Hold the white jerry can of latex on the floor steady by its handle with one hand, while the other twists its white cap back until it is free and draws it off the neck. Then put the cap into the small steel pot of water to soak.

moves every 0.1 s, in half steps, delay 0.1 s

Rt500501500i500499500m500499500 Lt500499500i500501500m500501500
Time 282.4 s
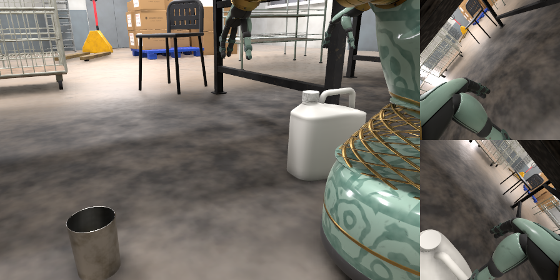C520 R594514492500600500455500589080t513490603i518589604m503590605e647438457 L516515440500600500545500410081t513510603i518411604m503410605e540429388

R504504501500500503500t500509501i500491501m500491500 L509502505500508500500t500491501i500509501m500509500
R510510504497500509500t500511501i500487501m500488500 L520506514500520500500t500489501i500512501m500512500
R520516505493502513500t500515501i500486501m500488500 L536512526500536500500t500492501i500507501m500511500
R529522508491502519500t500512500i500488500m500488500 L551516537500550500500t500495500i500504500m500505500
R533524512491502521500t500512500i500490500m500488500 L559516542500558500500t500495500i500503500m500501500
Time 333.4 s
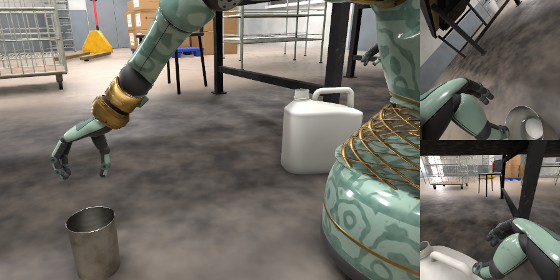C520 R624527503430571490486500599042t512512604i518567605m503567605e678456456 L442561381491600499599509511051t513493604i518429605m503429605e505486358

done
